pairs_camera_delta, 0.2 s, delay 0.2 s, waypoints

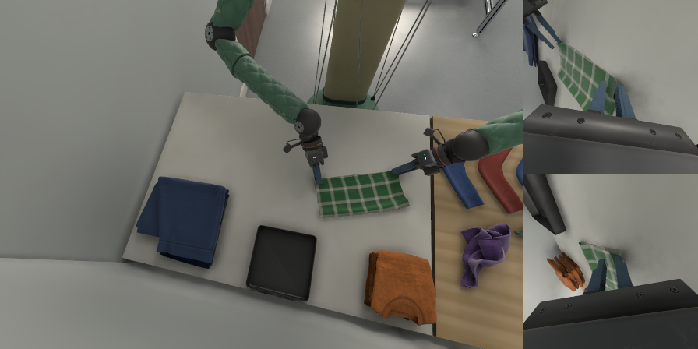R 201 16 886, 26 88 39, 2 -41 91, 18. L 472 -11 860, -61 34 72, 78 9 62, 18. Base. Camera 881, -13 -35 -93

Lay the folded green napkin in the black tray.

R: position x=-6 y=-35 z=-4 rotation rx=+0.2 ry=+0.0 rz=-0.5 grip=+7 | L: position x=+37 y=-11 z=-17 rotation rx=-2.2 ry=+4.6 rz=+1.8 grip=+7 | base forward=+0 left=+0 turn_left=+0.0
